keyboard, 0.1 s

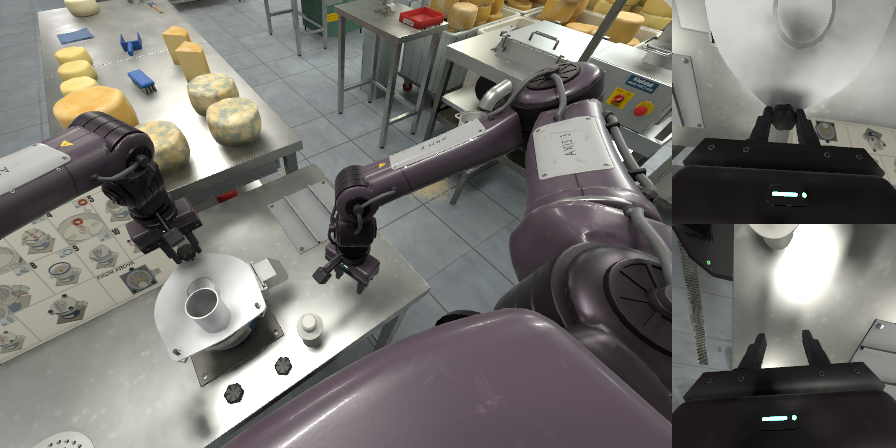R 34 627 315, 0 100 0, -78 0 63, 52. L -320 529 333, 0 100 0, -79 0 -61, 33. Base. Camera 709, 0 79 61, 100 0 0

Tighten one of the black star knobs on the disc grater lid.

L> x33
